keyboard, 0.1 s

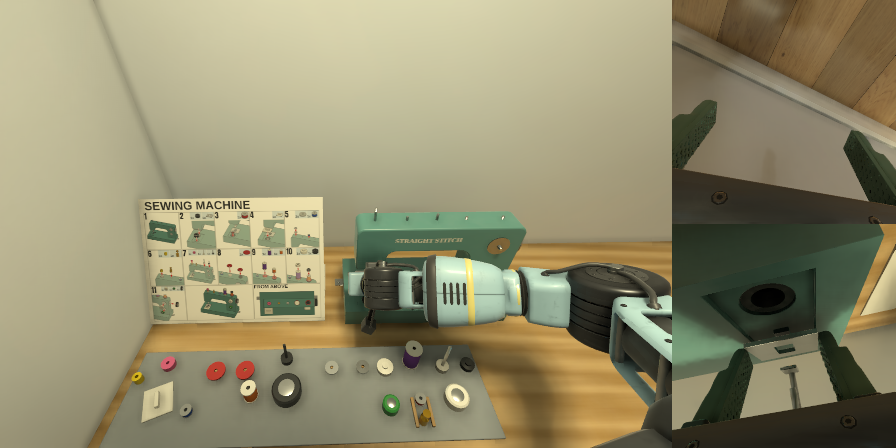R 81 552 489, -2 71 71, -100 0 -2, 58. L -335 1025 -208, -12 99 0, 26 3 -97, 110. Base. Head -15 38. Camera 1397, 0 61 79, 100 0 0

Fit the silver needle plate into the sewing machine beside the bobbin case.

R> a1 f1 x10
